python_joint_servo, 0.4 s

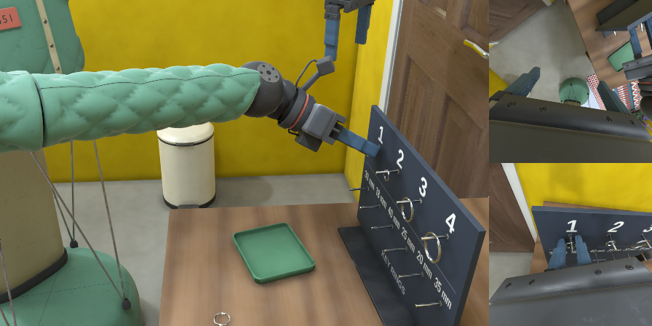R joints 90 27 -98 98 -148 41 -134, 926 111 987, 74 48 -47, 66 -67 34, 19. L joints 93 46 -78 98 93 -104 53, 804 252 1101, 0 0 -100, 0 -100 0, 110. Torso joints 619. Camera 1218 -625 1406, -51 69 -50, 80 59 0
right.servo_j([1.567, 0.467, -1.710, 1.709, -2.579, 0.718, -2.341])
right.gripper.move(0.019)
left.servo_j([1.616, 0.803, -1.353, 1.714, 1.629, -1.814, 0.921])
left.gripper.move(0.110)
torso.move(0.619)

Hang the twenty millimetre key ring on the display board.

right.servo_j([1.575, 0.480, -1.710, 1.728, -2.571, 0.724, -2.342])
right.gripper.move(0.013)
